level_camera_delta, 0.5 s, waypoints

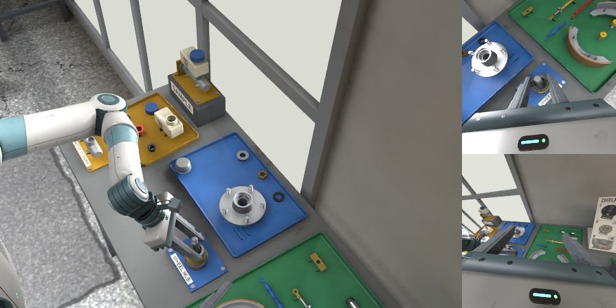R 46 778 289, 47 43 77, 71 35 -62, 128. L -75 1055 573, 54 84 -4, -7 0 -100, 42. Camera 1130, 1 77 64, 100 -1 0

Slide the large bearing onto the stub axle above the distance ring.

R500500500500500500500 L500509500500500500489
